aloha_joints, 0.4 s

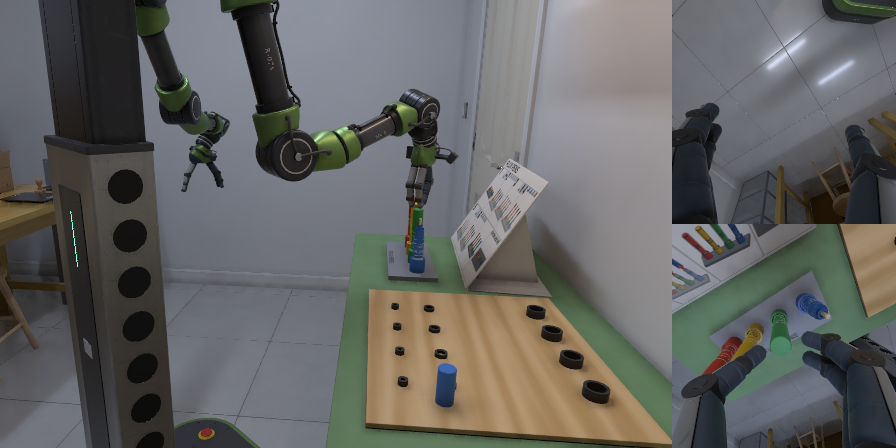R joints 15 6 105 19 -79 152, 538 -312 183, -5 0 -100, -97 -25 5, 37, tips 0 -28 145, 12 27 146, -12 27 147. L joints 41 32 53 -28 -115 -46, 442 594 98, 0 0 -100, -100 0 0, 126, tips 0 75 145, 12 -74 147, -12 -74 147. Torso joints 765. Base. Camera -451 -983 433, 69 68 -26, 70 -71 2
[0.713, 0.561, 0.924, -0.481, -2.003, -0.800, 1.00, 0.000, 0.075, 0.145, 0.012, -0.074, 0.147, -0.012, -0.074, 0.147, 0.270, 0.111, 1.839, 0.324, -1.377, 2.650, 0.29, 0.000, -0.028, 0.145, 0.012, 0.027, 0.146, -0.012, 0.027, 0.147, 0.765, 0.000, 0.000, 0.000]

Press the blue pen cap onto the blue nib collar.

[0.713, 0.561, 0.923, -0.480, -2.003, -0.800, 1.00, 0.000, 0.075, 0.145, 0.012, -0.074, 0.147, -0.012, -0.074, 0.147, 0.511, -0.012, 2.019, 0.433, -1.503, 2.480, 0.30, 0.000, -0.027, 0.145, 0.012, 0.026, 0.146, -0.012, 0.027, 0.147, 0.765, 0.000, 0.000, 0.000]
